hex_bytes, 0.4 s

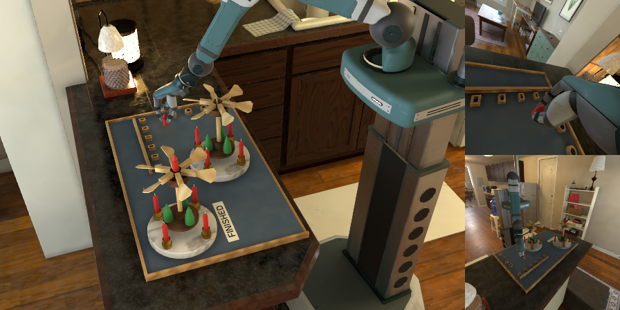R -229 1018 1388, -8 98 -16, -90 0 43, 2, tips 15 34 124, 16 58 125, 6 44 68. Base. Camera 2008, -1 65 76, 100 1 0

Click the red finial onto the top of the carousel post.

9006DD4008108037D0FFF8008008008008008008018027D0800800800
